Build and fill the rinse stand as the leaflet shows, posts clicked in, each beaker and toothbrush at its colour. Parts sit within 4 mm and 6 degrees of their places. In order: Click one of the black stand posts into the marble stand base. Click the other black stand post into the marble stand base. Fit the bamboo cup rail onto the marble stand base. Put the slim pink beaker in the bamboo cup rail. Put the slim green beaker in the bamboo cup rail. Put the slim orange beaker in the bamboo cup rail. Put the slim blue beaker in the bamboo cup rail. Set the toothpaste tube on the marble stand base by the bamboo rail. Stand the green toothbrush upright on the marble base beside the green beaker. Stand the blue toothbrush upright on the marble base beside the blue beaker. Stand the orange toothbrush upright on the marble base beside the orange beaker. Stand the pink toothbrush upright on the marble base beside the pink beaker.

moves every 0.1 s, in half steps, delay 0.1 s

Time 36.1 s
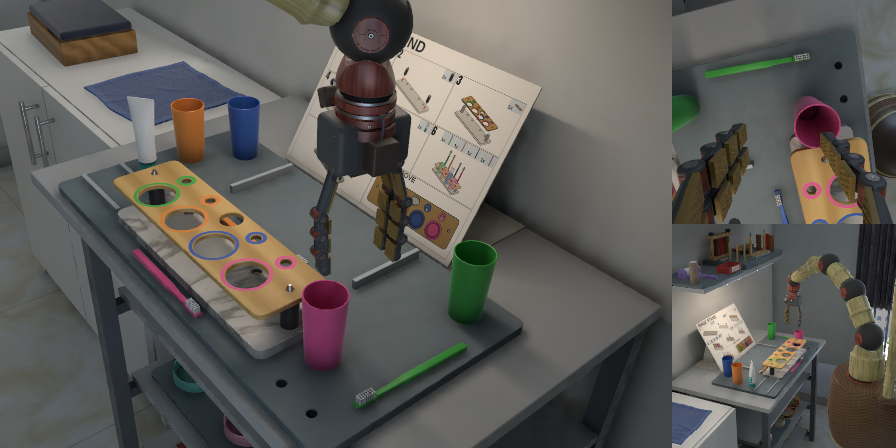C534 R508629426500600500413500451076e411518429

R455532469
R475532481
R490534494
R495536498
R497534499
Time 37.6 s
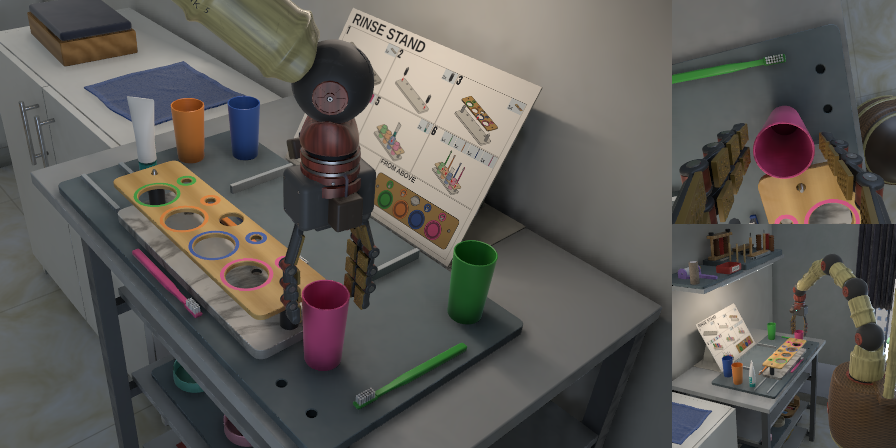C534 R500643421501600500412501452070e409518426

hold
hold
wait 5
R496494500
hold
hold
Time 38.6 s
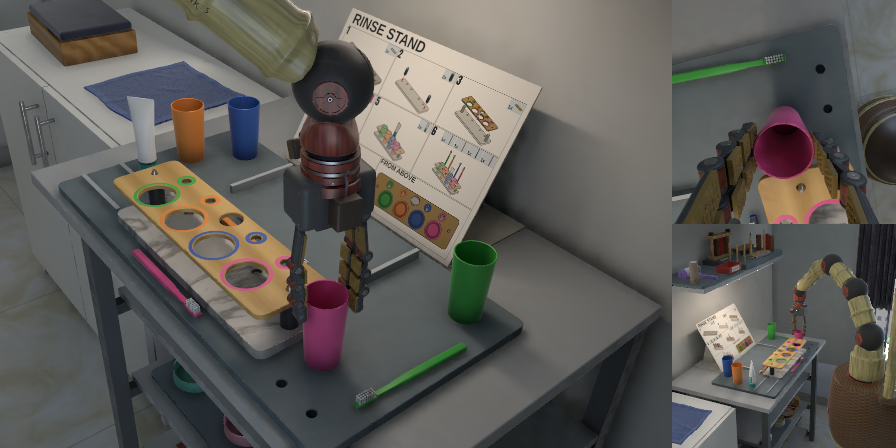C534 R500643421501600500412500452055e409518426

hold
R497476499
R497450499
R494416501
R485396506500498500500
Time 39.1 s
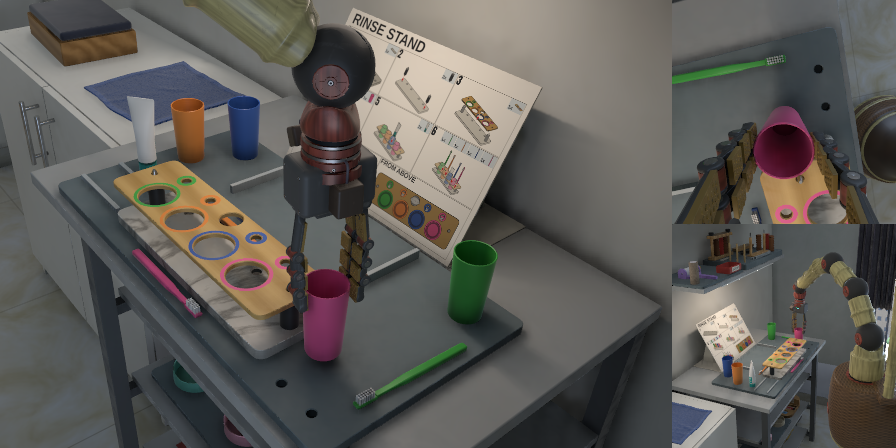C534 R500635421501600500412501452055e406514426

R472386516
R458392528501496502500
R435420545501492502500
R417450558501490502500
R407490564501490502500
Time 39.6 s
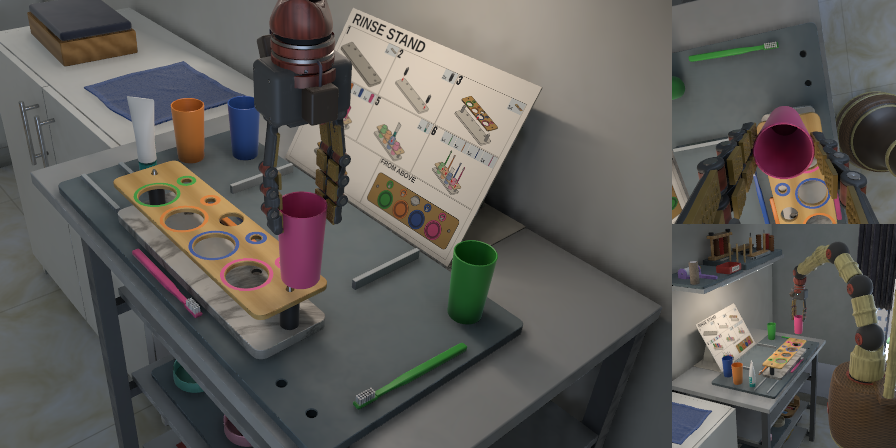C534 R488613429501600500415501447055e391498431

R416514559500490500500
R436530542499492503500
R461528525501494502500
R482516509
R492506502
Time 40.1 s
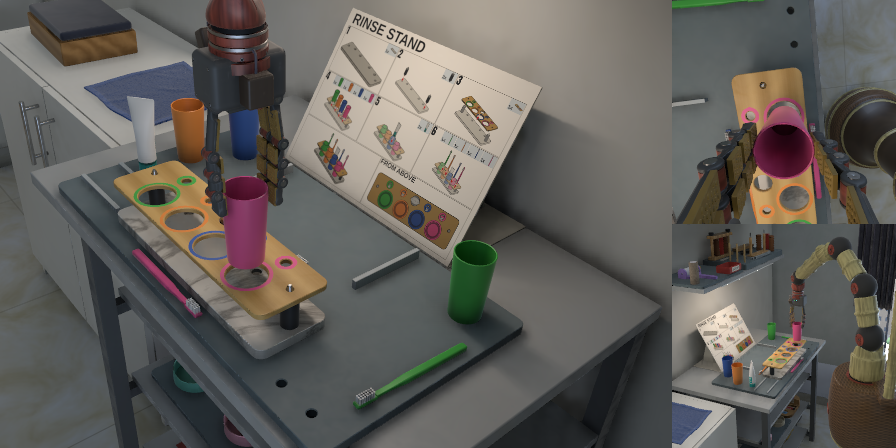C534 R474618438501600500418500442055e384494434

R497496499500500500500
R496496500
hold
R498506501
R498528501
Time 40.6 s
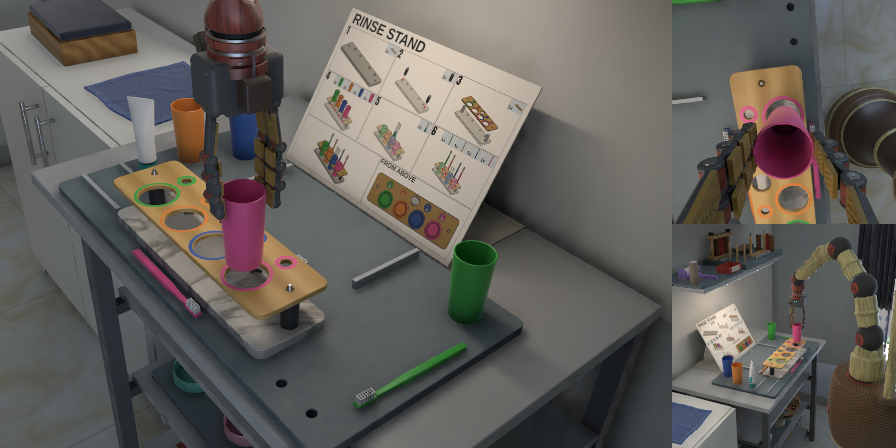C534 R474619439500600500418500442055e384494434

R498550501
R498562501501500497500
R500560500
R497556499
R497544499
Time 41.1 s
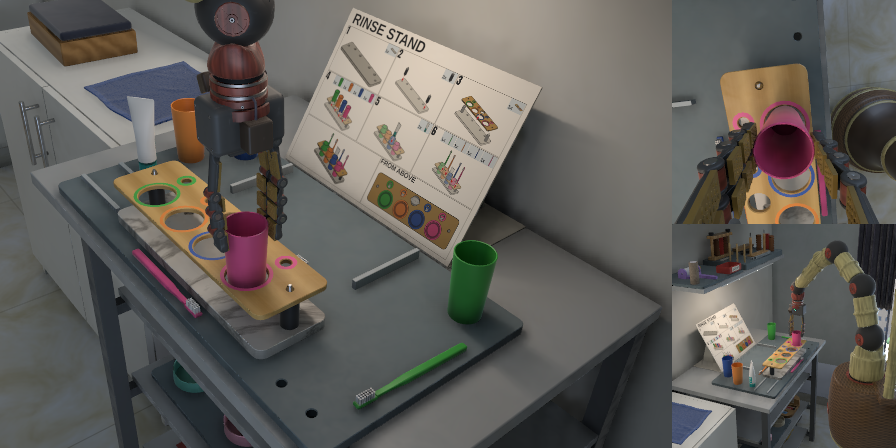C534 R474633439501600500418501442055e389499435

R497530499
R496516500500500500500
R496506500
hold
hold
R497498499500500500515
